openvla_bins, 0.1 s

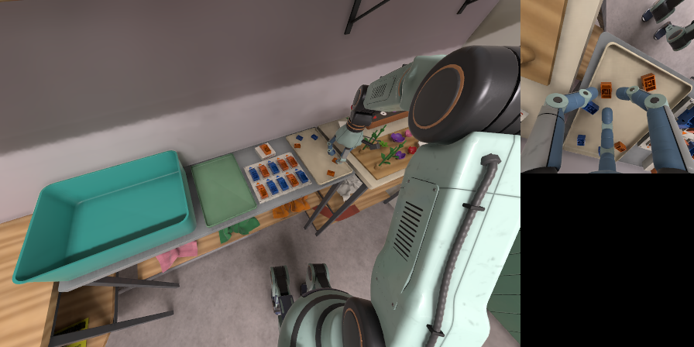R 320 -73 714, 0 57 82, -95 27 -18, 32, tips 0 -24 147, 20 12 146, -21 12 147. Camera 592, 0 -56 -83

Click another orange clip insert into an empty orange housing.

129 130 132 128 127 126 58 128 128 128 128 128 128 128 128 128
